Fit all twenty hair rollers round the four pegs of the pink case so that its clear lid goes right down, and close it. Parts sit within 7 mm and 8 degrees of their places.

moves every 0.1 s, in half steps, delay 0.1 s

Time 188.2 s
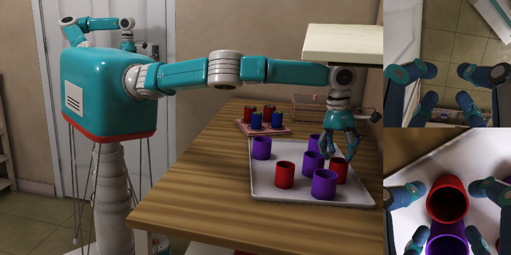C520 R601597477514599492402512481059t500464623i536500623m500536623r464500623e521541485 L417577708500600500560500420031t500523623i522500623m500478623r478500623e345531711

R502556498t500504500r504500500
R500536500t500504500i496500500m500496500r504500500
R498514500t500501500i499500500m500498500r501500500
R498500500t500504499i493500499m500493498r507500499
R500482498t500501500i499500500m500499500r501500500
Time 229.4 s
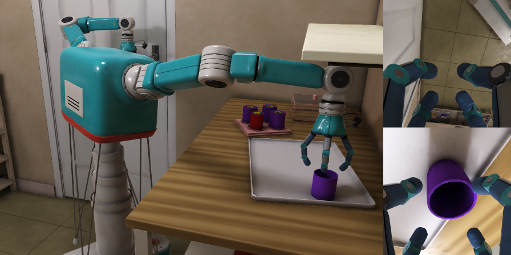C520 R585596457495598482464481409068t500459623i541500623m500541623r459500623e516538481 L417577708500600500560500420031t500523623i522500623m500478623r478500623e345531711

hold
hold
hold
R502524500t500504500i496500500m500496500r504500500
R504548500t500505500i495500500m500495500r505500500
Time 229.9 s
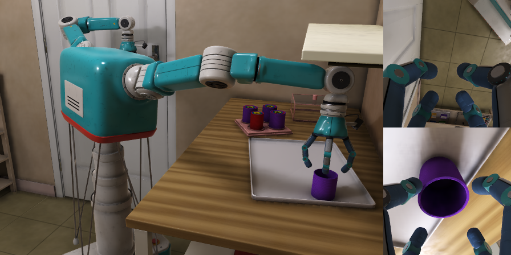C520 R585596456495598481464481409068t500459623i541500623m500541623r459500623e516539481 L417577708500600500560500420031t500523623i522500623m500478623r478500623e345531711

R502546500t500505500i495500500m500495500r505500500
R500526500t500501500i499500500m500499500r501500500
R498508500t500504499i493500499m500493499r507500499
R500498500t500502500i498500500m500497500r502500500
R500482500t500504499i495500499m500495499r505500499
